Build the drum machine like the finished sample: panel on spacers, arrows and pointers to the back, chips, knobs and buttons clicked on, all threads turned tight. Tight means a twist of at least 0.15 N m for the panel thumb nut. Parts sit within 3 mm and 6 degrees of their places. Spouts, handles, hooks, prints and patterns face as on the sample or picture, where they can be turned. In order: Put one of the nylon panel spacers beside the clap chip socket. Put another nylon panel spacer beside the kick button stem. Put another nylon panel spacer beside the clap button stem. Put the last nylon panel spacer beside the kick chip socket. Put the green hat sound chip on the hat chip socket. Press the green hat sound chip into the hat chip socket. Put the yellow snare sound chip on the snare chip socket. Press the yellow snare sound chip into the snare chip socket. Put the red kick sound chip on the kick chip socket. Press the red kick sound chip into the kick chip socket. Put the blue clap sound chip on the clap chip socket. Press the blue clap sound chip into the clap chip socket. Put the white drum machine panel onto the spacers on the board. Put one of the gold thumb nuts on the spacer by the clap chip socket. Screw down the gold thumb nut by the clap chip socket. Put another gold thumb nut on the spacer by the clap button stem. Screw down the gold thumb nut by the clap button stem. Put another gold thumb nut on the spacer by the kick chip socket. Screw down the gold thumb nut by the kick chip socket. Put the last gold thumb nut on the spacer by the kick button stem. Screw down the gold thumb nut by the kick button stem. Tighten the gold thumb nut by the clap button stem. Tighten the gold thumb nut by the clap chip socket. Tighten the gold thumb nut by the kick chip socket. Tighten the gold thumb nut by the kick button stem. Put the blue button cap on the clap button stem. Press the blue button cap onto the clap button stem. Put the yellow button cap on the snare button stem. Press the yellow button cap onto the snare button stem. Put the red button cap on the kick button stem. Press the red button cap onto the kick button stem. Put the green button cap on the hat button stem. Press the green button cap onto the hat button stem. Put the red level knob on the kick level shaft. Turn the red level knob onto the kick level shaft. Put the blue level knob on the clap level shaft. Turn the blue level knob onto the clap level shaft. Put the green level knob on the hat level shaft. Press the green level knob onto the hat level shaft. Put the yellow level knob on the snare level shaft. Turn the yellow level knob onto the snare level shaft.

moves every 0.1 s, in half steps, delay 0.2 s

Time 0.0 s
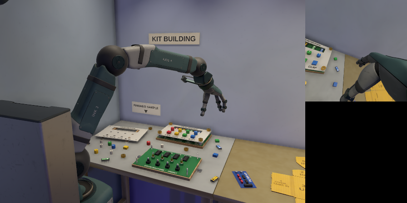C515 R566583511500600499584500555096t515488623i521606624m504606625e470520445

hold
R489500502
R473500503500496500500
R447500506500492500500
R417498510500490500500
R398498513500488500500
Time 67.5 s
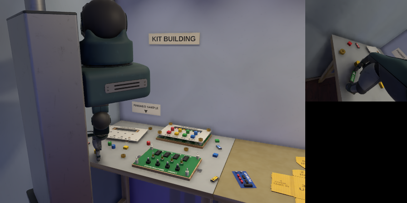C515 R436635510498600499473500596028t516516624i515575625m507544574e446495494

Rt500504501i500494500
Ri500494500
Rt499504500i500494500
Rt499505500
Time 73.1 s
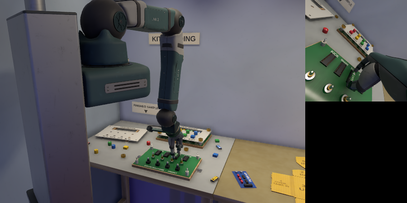C515 R526631504504600498549500587024t517520625i515571625m507545563e518490485

R502492501
R503480502
R511478512502504501500t500501500i500501500m500499503
R524490529504510505500t499501500m500499506
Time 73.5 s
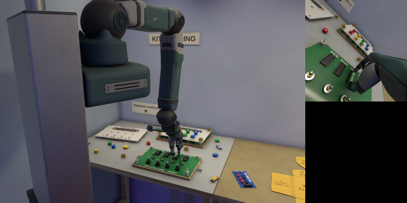C515 R527629505504600498549500587025t516519625i515572625m507545563e518488485

R527504531505512506500
R515512518502508504500m499500506
R505512503m499500506
R501514498m500500504
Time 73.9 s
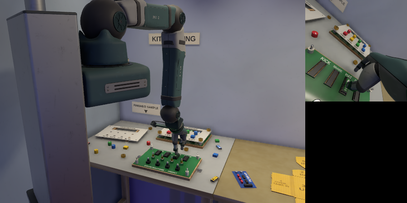C515 R531628510500600500555500583024t516519625i515573625m507544569e518487484

R501514498
Rt500502500
Rt499502500
hold
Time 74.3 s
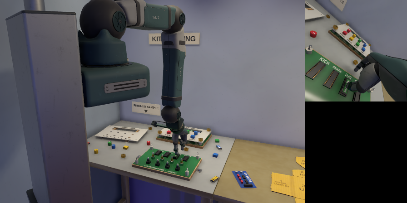C515 R531629510499600499555501583025t515519624i515573626m506544573e518488484

Rt499503500
hold
R501514498
R500506497t500490500i500512500m500500501
R500494497t500488500
R499472487t500485500
R501448471501504498500t500493500
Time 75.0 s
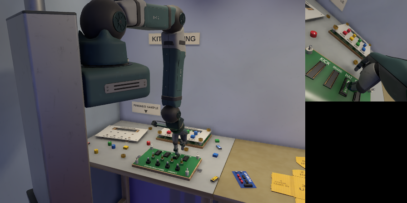C515 R531628510499600499555501583038t515511624i515584626m507544574e518487484

R515450452503512500500t500499500
R536472432502520501500t500502500
R549490420500524500500
R553498415500526500500
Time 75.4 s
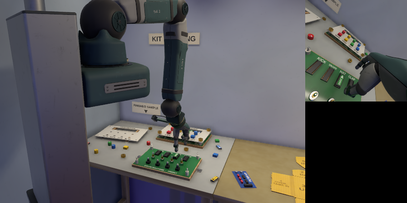C515 R535619498499600501564500577042t515508624i515585626m507544574e523479479

R553500415502528501500
R554500413502530501500
R554502413500530500500
R552504412500530500500
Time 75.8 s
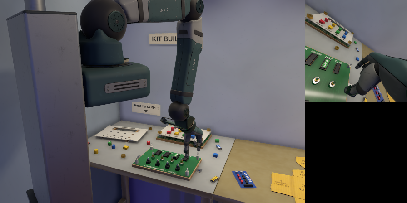C515 R545619482499600502577500564041t515508624i515585626m507544574e535479468

R550514418500528500500
R543532428500524500500
R532540447500518500500
R518538471
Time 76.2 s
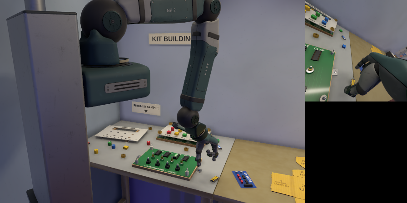C515 R555622466499600503589500546041t515508624i515585626m507544574e545483455

R506526487
R502512494500500500500
R501502498
R503500500500500500500
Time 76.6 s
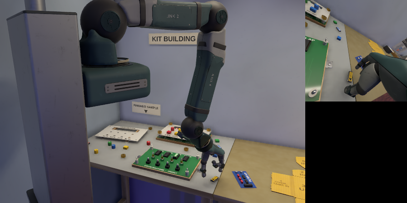C515 R557628462499600502590500543041t515508624i515585626m507544574e547489452

hold
R500500500
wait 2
R501498498497500505500
R504498498493500510500
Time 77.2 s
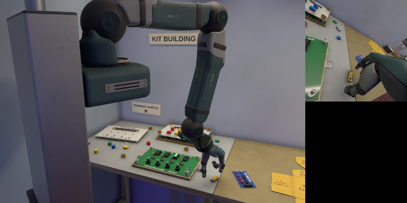C515 R557628462499600502590500543041t515508624i515585626m507544574e547489452

R507498497489500519500
R506500495484498526500
R509502494483498527500
R509508494486498527500
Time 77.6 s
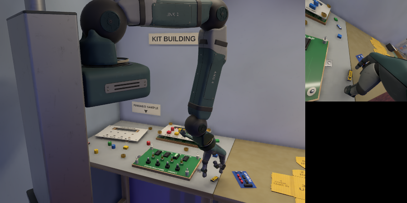C515 R558628461489599496590512543041t515508624i515585625m507544574e547484451

R502516501491498516500
R493520507497496505500
R482514515499494502500
R477504518500492500500
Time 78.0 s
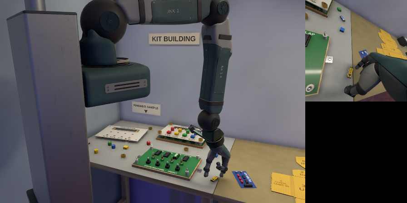C515 R558631460474596487586529543041t515508624i515585625m507544574e547484451

R473500518500492500500
R470500515500492500500
R468500511500492500500
R464500506500494500500
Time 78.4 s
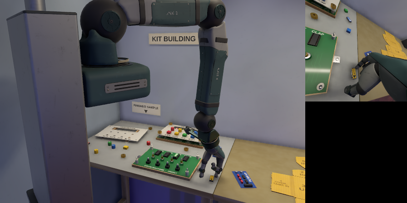C515 R553632464475596485583529547041t515508624i515585625m507544574e545485455

R464500502500494500500
R465500497
R466500493500496500500
R466502489
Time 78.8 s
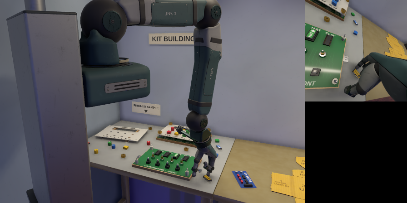C515 R545632464475596484581529551041t515508624i515585625m507544574e543485459

R467500484
R471500479
R476500476500502500500
R480500473500504500500
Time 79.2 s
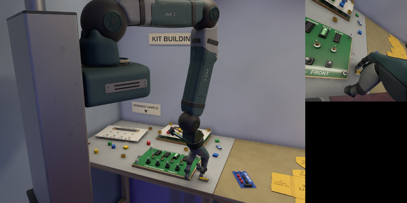C515 R539632461476596484580529553041t515508624i515585625m507544574e543486459

R481500472500506500500
R485500470500508500500
R489500470500508500500
R494500474500506500500
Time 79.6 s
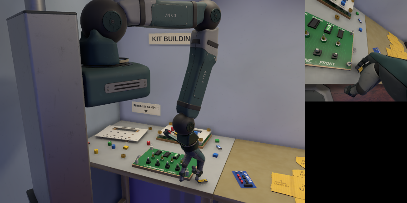C515 R534632455475596485582529549041t515508624i515585625m507544574e544488457

R497500483499504502500
R499498494
R500482503500500500500
R499468504501498498500
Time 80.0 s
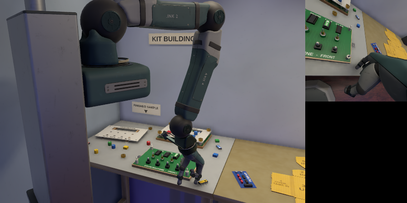C515 R533632451474596486584529546041t515508624i515585625m507544574e546488454

R507476500507502490500
R517494497511506481500
R521502498513508478500
R523504499513508478500
